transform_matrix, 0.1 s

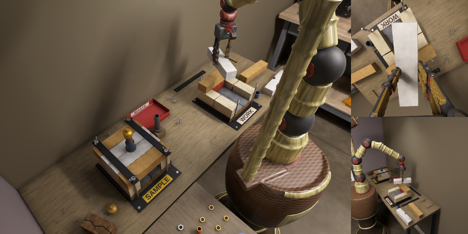R 546 -9 274, 0 0 -100, 8 100 0, 45. Base. Camera -327 612 981, 62 -26 -74, -39 -92 0
matrix: -0.997 0.082 0.004 0.546 0.082 0.997 0.000 -0.009 -0.004 0.000 -1.000 0.274; gripper: 0.045
base: 0.000 0.000 0.000

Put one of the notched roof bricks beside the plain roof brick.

matrix: -0.912 0.410 0.002 0.528 0.410 0.912 -0.002 -0.018 -0.002 -0.001 -1.000 0.262; gripper: 0.033
